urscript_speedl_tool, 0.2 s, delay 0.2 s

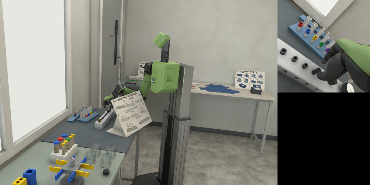R -237 705 2097, -1 99 12, -98 -4 18, 14, tips 15 27 124, 16 68 126, 7 44 69, -10 41 63. Base. Camera 803, 1 25 97, 100 -6 0

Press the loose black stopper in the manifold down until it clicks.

speedl(in_tool([-0.002, 0.031, 0.009, 0.11, 0.22, 0.58]), a=5)
rq_move(218)
set_thumb([0.000, 0.000, 0.000])
set_index([0.000, 0.000, 0.000])
set_middle([-0.005, -0.001, 0.006])
set_ring([0.000, 0.000, 0.000])
set_base([0.000, 0.000, 0.00])
